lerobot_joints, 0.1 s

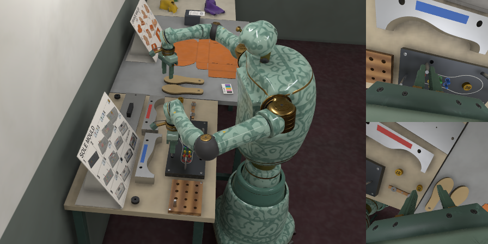R joints 78 77 -62 109 128 -120 43, 433 -418 169, 0 0 -100, 48 -88 0, 50. L joints 92 24 -94 102 113 -102 98, 459 69 83, 0 1 -100, -21 -98 -1, 10. Torso joints 286. Base. Camera 632 1392 1262, -13 -78 -61, -99 13 4
{"right_j1.pos": 77.5, "right_j2.pos": 77.2, "right_j3.pos": -62.4, "right_j4.pos": 109.5, "right_j5.pos": 128.5, "right_j6.pos": -120.1, "right_j7.pos": 43.2, "right_grip.pos": 46, "left_j1.pos": 92.1, "left_j2.pos": 24.1, "left_j3.pos": -94.3, "left_j4.pos": 102.1, "left_j5.pos": 113.3, "left_j6.pos": -102.1, "left_j7.pos": 98.4, "left_grip.pos": 10, "t1.pos": 286.1, "forward.pos": 0.0, "left.pos": 0.0, "turn_left.pos": 0.0}

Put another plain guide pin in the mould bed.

{"right_j1.pos": 77.5, "right_j2.pos": 77.2, "right_j3.pos": -62.4, "right_j4.pos": 109.5, "right_j5.pos": 128.5, "right_j6.pos": -120.1, "right_j7.pos": 43.2, "right_grip.pos": 46, "left_j1.pos": 91.2, "left_j2.pos": 22.1, "left_j3.pos": -94.6, "left_j4.pos": 100.8, "left_j5.pos": 112.0, "left_j6.pos": -101.2, "left_j7.pos": 98.9, "left_grip.pos": 0, "t1.pos": 286.1, "forward.pos": 0.2, "left.pos": -0.1, "turn_left.pos": 0.0}
